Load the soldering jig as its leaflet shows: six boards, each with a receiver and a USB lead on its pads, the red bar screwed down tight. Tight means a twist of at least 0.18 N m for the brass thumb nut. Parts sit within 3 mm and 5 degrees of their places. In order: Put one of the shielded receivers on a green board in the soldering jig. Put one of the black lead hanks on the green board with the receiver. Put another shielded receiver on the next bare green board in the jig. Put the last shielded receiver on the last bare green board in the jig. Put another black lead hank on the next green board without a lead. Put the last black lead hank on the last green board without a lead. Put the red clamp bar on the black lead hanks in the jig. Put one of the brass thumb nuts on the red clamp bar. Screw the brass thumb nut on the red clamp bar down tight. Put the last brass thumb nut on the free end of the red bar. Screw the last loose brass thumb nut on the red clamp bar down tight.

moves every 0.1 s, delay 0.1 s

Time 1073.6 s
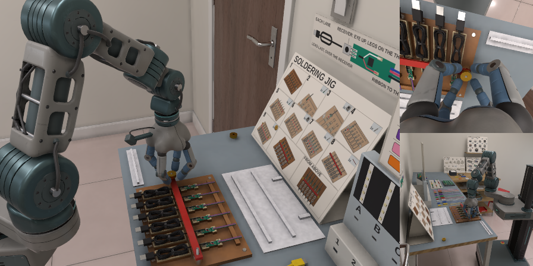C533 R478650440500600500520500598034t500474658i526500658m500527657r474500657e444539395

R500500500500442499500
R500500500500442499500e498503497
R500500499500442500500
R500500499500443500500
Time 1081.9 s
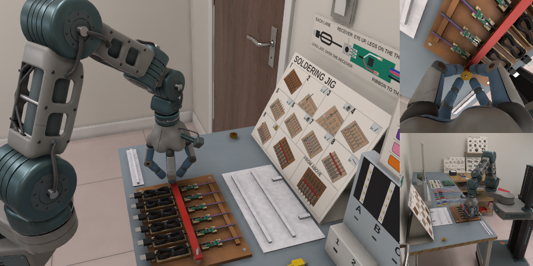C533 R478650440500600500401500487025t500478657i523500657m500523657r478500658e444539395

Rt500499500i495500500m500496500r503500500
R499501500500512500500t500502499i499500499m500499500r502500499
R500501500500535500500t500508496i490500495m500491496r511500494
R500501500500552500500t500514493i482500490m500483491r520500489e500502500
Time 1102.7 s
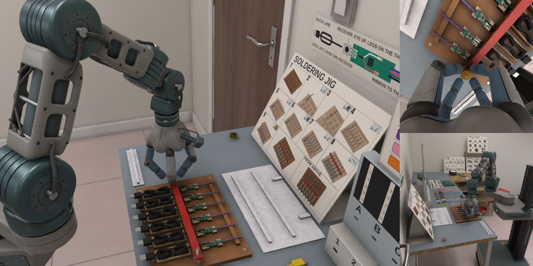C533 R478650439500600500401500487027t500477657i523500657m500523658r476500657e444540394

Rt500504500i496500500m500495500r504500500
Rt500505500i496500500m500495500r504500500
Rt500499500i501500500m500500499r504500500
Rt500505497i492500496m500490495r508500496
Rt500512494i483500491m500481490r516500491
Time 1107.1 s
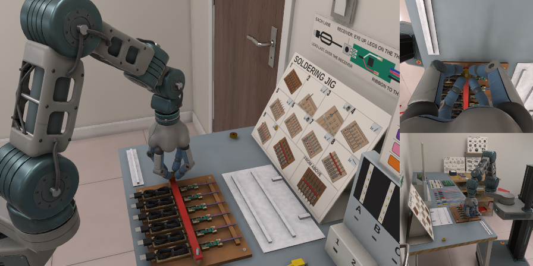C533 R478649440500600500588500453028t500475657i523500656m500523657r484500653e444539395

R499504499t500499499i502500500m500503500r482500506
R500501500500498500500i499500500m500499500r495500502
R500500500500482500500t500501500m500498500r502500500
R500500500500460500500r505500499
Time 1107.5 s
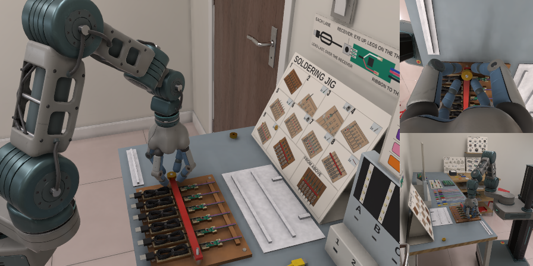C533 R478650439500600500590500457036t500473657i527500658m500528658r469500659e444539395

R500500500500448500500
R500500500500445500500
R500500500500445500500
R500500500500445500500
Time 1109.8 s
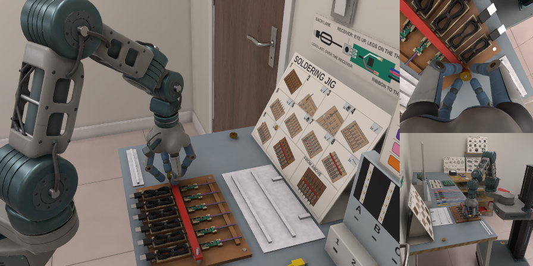C533 R478651440501600500462500592033t500474657i526500658m500526658r474500658e444539395

Rt500505500i494500500m500494500r505500500
Rt500505500i494500500m500494500r505500500
Rt500500499i494500500m500499500r501500500
Rt500503498i496500497m500494497r505500497
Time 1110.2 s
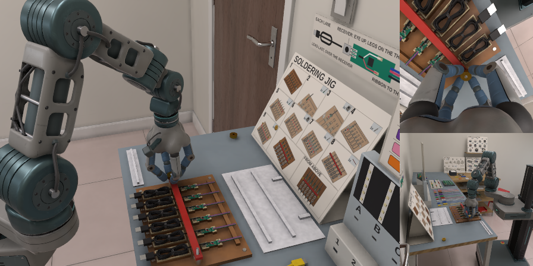C533 R478651439501600500462500592021t500480658i519500658m500520659r479500659e444539395

Rt500509495i487500492m500485492r515500492
Rt500513494i483500490m500481490r519500490
R500500500500508500500t500513494i482500490m500481489r519500490
R500500500500518500500t500514494i480500489m500479488r521500489
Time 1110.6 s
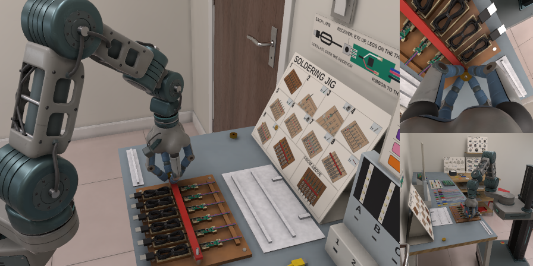C533 R478651440501600500463500593019t500480657i518500657m500518658r480500657e444539395

R500499500500516500500t500515493i478500488m500476487r523500488
R500499500500508500500t500516492i477500487m500475486r524500487
Rm500476486
Rr525500486
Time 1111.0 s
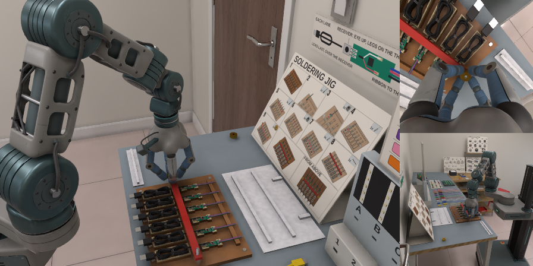C533 R478651440501600500478500598019t500480657i518500657m500518657r480500657e444539395

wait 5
Rt500510496i486500493m500485493r516500493
Rt500502499i498500499m500497499r503500499
Rt500498500i502500500m500502500r498500500
Rt500496500i504500500m500504500r496500500
Rt500493499i508500499m500509499r493500499
Rt500491500i511500500m500512499r491500499
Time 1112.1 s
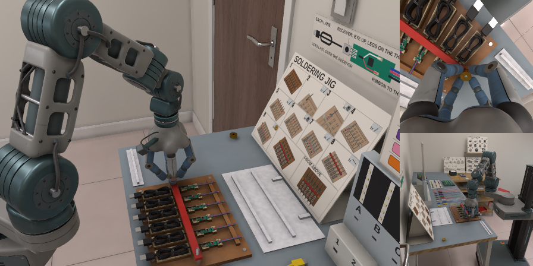C533 R478651440501600500479500598027t500477657i522500657m500522658r476500658e444539395

Rt500494500i508500500m500508499r494500499
Rm500503500r497500500
R500497500i501500500
R500491500
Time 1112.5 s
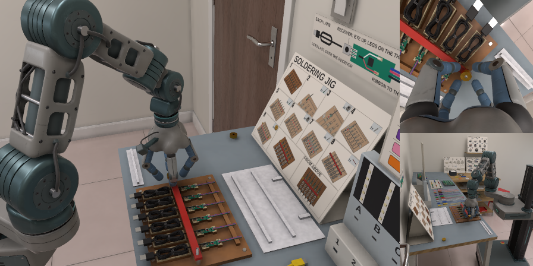C533 R478651439501600500480500598043t500469657i531500657m500531657r469500657e444539395

R504487505500501500500
R512485516500505500500
R520487528499509501500
R529493540499513501500
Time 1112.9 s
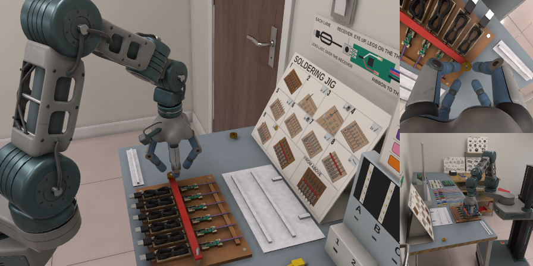C533 R481645444501600500485500599042t500469657i531500657m500531657r469500657e444539395

R534499548500515500500e525520538
R537501551500516499500
R537500550501516499500
R537500552501516499500
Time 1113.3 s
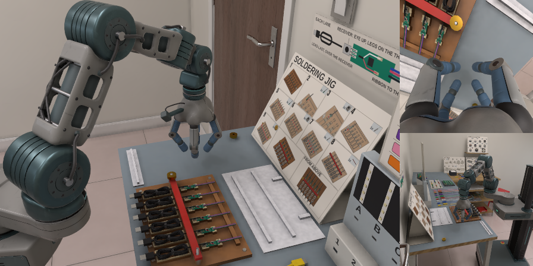C533 R496644464500600499507501600042t500469657i531500657m500531657r469500657e455546411

R537501552501516499500
R537501552501516499500
R537501551501516499500
R535501549500516499500
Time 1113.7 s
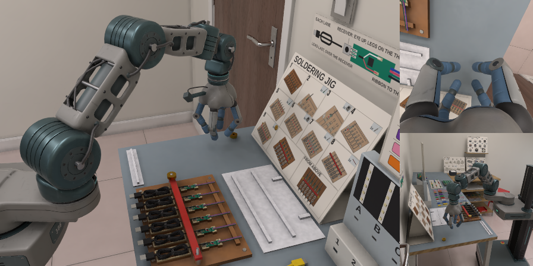C533 R512644486499600500530501595042t500469657i531500657m500531657r469500657e466558430

R530505543500514499500
R522514531501510499500
R514520519501506499500
R508519509
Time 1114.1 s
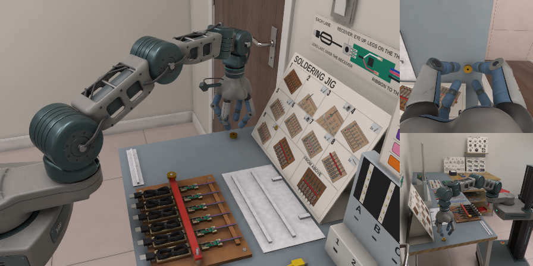C533 R523648501499600499547501588042t500469657i531500657m500531657r469500657e473575449

R503515504
hold
hold
hold
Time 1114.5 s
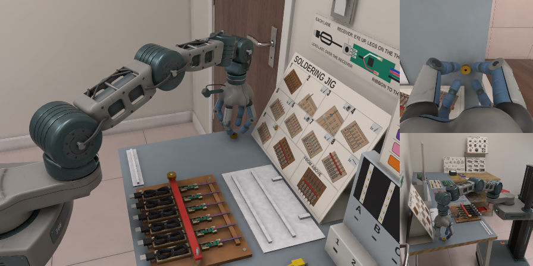C533 R525653503500600500548500588042t500469657i531500657m500531657r469500657e474580452

hold
R499506499
R499511498
R499512498
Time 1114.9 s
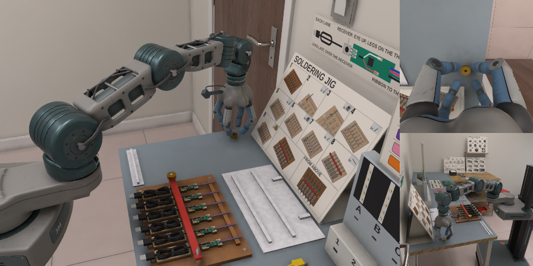C533 R524654503500600500548500588042t500469657i531500657m500531657r469500657e474580452

R500511498
R500509499
R500507500
hold
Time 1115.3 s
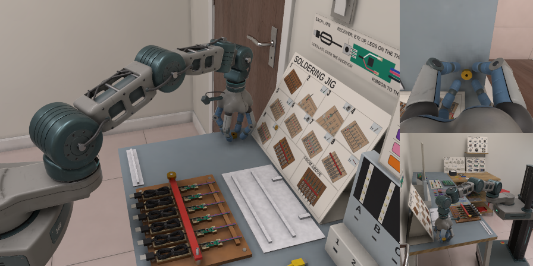C533 R524659502500600500548500588042t500469657i531500657m500531657r469500657e474581452

hold
hold
Rt500504500i496500500m500495500r505500500
hold
Rt500504500i496500500m500495500r505500500
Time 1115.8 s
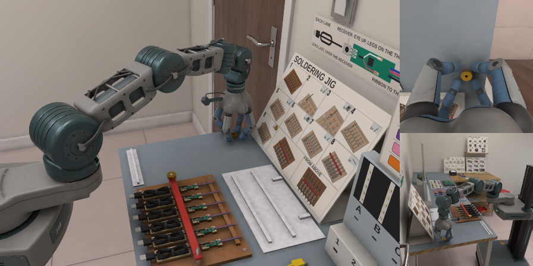C533 R524659502500600500548500588038t500471657i529500657m500528657r471500657e474582452

Rt500504500i496500500m500495500r505500500
Rt500504500i496500500m500495500r505500500
Rt500504500i496500500m500495500r505500500
Rt500504500i496500500m500495500r505500500
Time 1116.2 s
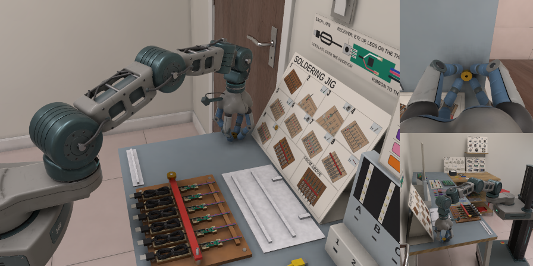C533 R524659502500600500548500588027t500476657i524500657m500522657r477500657e474582452

Rt500504500i496500500m500495500r505500500
Rt500504500i496500500m500499500r505500500
Rt500502499i497500499m500495498r504500498
Rt500508496i488500494m500486493r513500493
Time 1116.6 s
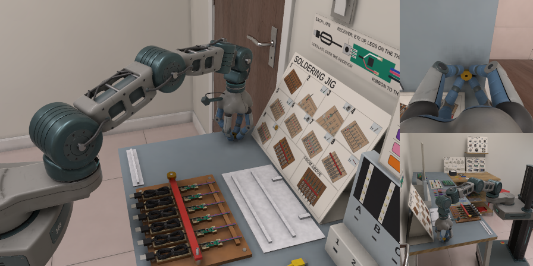C533 R524659502500600500548500588022t500479658i521500658m500521658r480500658e474582452

Rt500513492i479500488m500477487r521500487
Rt500515492i477500487m500475486r523500486
hold
Rr522500488
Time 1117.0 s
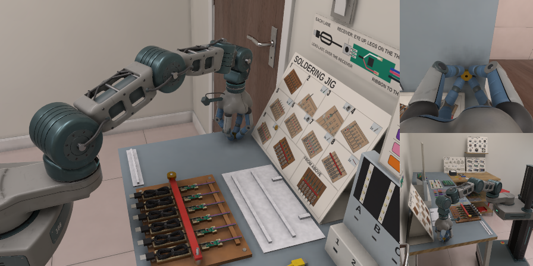C533 R524659502500600500548500588018t500481656i520500657m500518657r482500657e474582452

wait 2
R500493500
R500485500
R499474498
R498467493
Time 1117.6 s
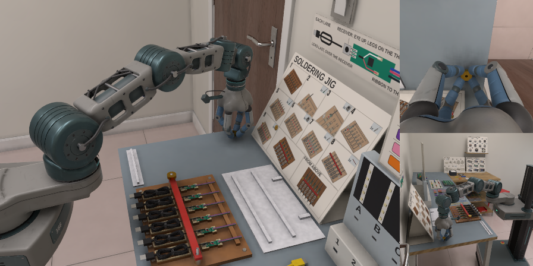C533 R524656502500600500548500588018t500481656i519500657m500518657r482500657e474580452

R495472479500497500500e497475476
R493482463500493500500
R491491449500490500500
R488496443500488501500
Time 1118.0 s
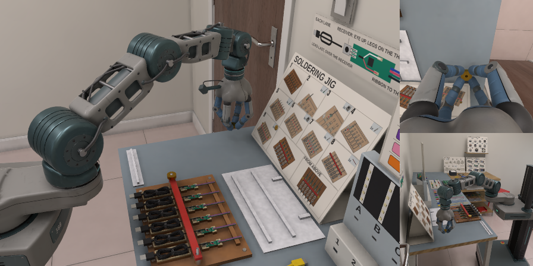C533 R522646494501600500543500590018t500481656i519500657m500518657r482500657e472570442

R486499440500488501500
R487500439500488501500
R487500439500488501500
R488500440500488501500
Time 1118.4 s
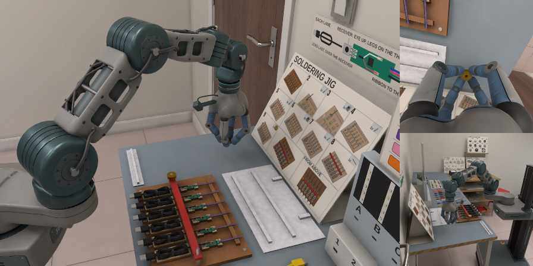C533 R517645469501600501527499596018t500481656i519500657m500518657r482500657e468556421

R488500440499488501500
R487500440499488501500
R487500440499488500500
R488499440500488500500
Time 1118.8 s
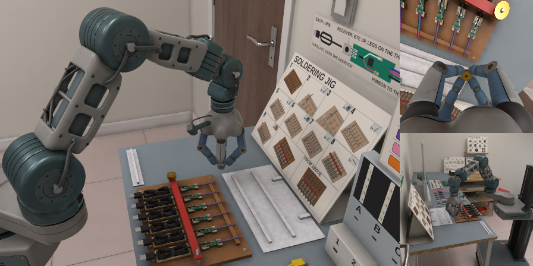C533 R511645443500600501509499600018t500481656i519500657m500518657r482500657e461547402

R488499440500488501500
R488500440499488501500
R487500440499489501500e481493463
R487500440499489500500
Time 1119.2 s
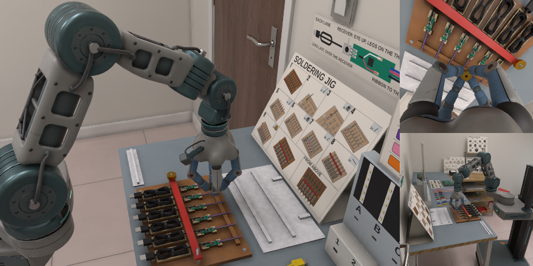C533 R505645418500600501491499600018t500481656i519500657m500518657r482500657e453542385

R487500440500488500500t500513494
R488500442500488501500
R489500448499490501500
R491500456499491500500
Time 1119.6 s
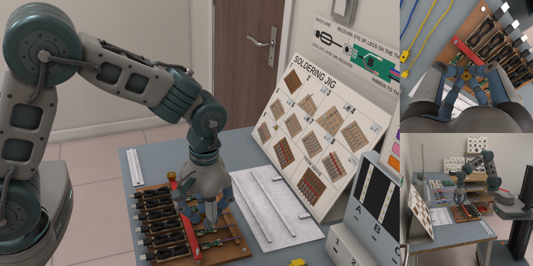C533 R500645392500600501473499596018t500481656i519500657m500518657r482500657e444539370

R494500469500494500500
R496500480500497500500
R498500491
R499499498499499500500
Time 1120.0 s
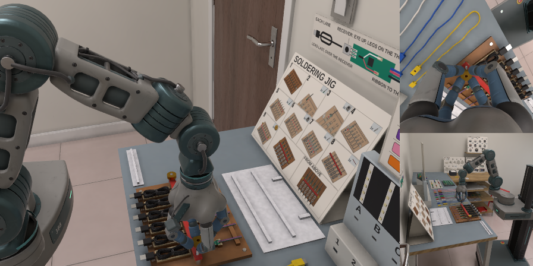C533 R496645378500600501464499593018t500481656i519500657m500518657r482500657e439538364

hold
hold
hold
hold
R500501501
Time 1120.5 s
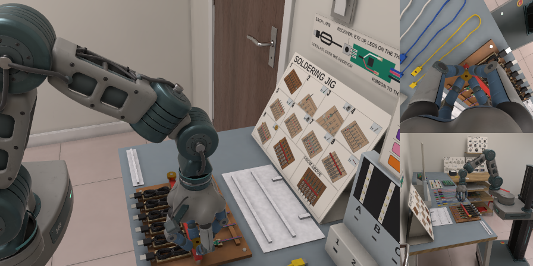C533 R496645377500600500464500593018t500481656i519500657m500518657r482500657e439538364

hold
hold
hold
R500500500500489500500
R500500500500476500500
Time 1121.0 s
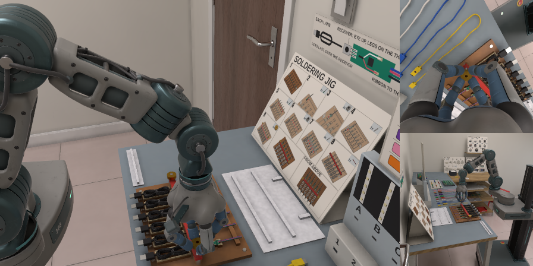C533 R496645377500600500464500593018t500481656i519500657m500518657r482500657e439538364

R500501499500465500500
R500501499500461500500
R500502500500469500500
R500503500500480500500
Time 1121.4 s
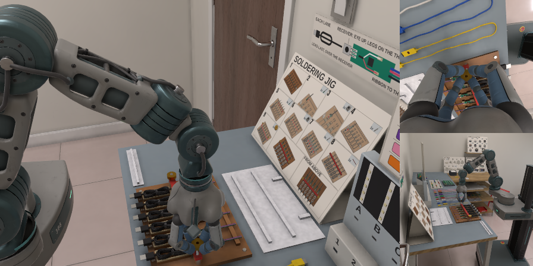C533 R496646377500600500426500567018t500481656i519500657m500518657r482500657e439538364

R500505500500491500500
R499507500
R500509500500500500500
R500508500
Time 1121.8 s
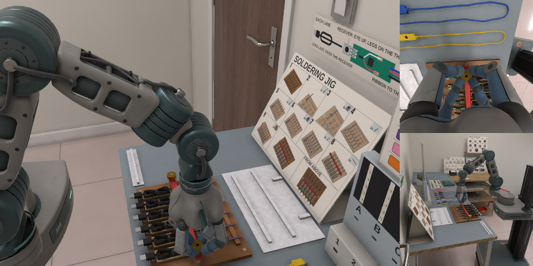C533 R496648377500600500415500553018t500481656i519500656m500518657r482500657e441539364

hold
hold
hold
R500501500500524500500
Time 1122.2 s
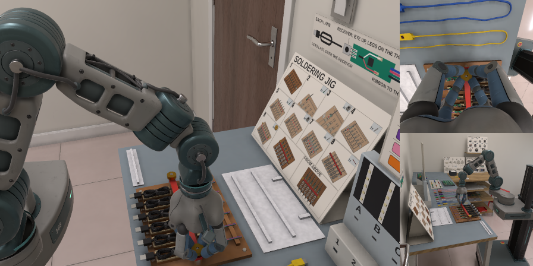C533 R496650377500600500415500553018t500481656i519500656m500518657r482500657e442539364

R500501499500547500500e500501499
R500500499500557500500
R500500499500558500500
R500501499500558500500
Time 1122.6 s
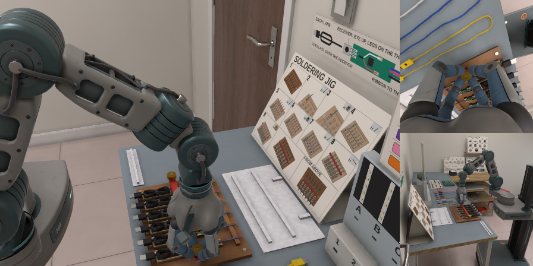C533 R496650377500600501455500589018t500481656i519500656m500518657r482500657e442539364

R500500499500558500500
R500500499500558500500
R500500499500558501500
R500500499500558501500
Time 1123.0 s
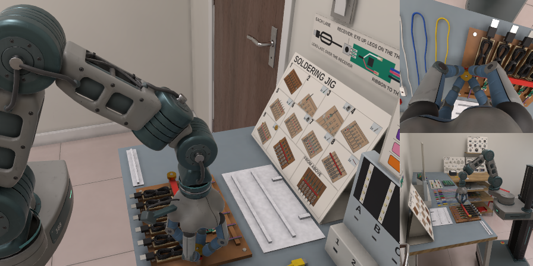C533 R496650377501600500538499593018t500481656i519500656m500518657r482500657e442538365

R499500500500558500500e500500500
R499500500500558500500
R499500499500558500500
R500500500500558500500
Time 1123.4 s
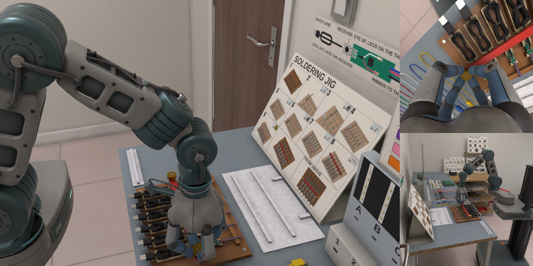C533 R496650377501600500595499532018t500481656i519500656m500518657r482500657e442538365

R500500500500557500500
R500500500501557500500
R500500500501558500500
R500500500500558500500
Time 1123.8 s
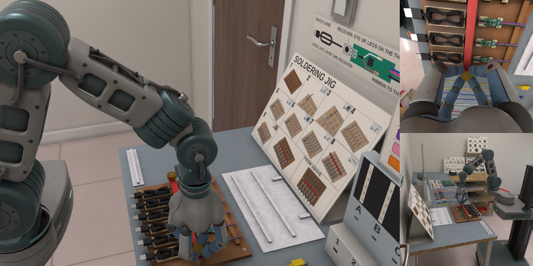C533 R496650377500600499591499459018t500481656i519500656m500518657r482500657e443537367

R500500500500557500500e501500501
R500500500500557500500
R500500500500557500500
R500500500500558500500
